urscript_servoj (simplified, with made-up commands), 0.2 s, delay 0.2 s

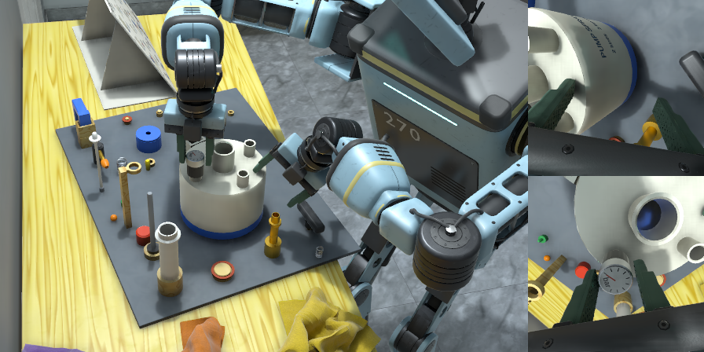R joints 128 54 -97 109 -81 92 -168, 472 -276 1019, 0 -1 -100, -67 74 -1, 41. L joints 106 3 -91 112 61 -66 132, 347 -169 948, 17 -52 -84, -26 80 -55, 90. Torso joints 430. Base. Camera 1127 541 1911, -54 -52 -67, -73 68 6
right: servoj([2.2377, 0.9487, -1.6946, 1.8989, -1.4134, 1.6100, -2.9308])
right: rq_move(160)
left: servoj([1.8557, 0.0473, -1.5903, 1.9628, 1.0592, -1.1535, 2.3060])
left: rq_move(46)
set_torso([0.430])
set_base([0.000, 0.000, 0.0000])

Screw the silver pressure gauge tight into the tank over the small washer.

right: servoj([2.2358, 0.9496, -1.6948, 1.8981, -1.4153, 1.6078, -2.9229])
right: rq_move(192)
left: servoj([1.8559, 0.0379, -1.5976, 1.9475, 1.0728, -1.1608, 2.2978])
